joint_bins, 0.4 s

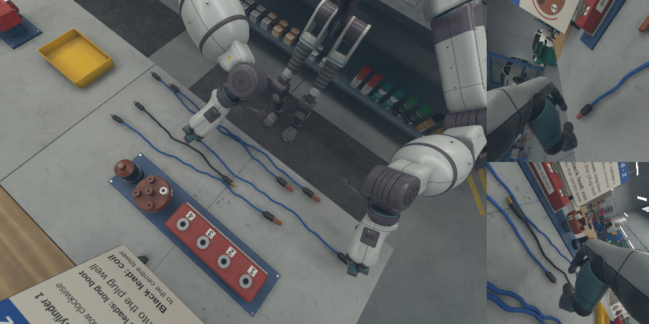R joints 121 22 -112 97 49 -89 70, 789 -72 74, 0 -53 -85, 100 0 -1, 13, tips 24 34 133, 26 82 135, 8 55 93. L joints 65 56 -35 97 21 -83 20, 778 561 75, -6 54 -84, -99 -14 -1, 16, tips 24 -32 133, 26 -84 135, 9 -54 93. Torso joints 465. Base. Camera 994 231 719, -31 -16 -94, -64 77 8

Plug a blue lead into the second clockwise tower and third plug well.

124 121 119 119 122 128 126 30 128 128 128 128 128 128 128 128 128 130 124 120 118 125 149 107 34 128 128 128 128 128 128 128 128 128 128 128 128 128
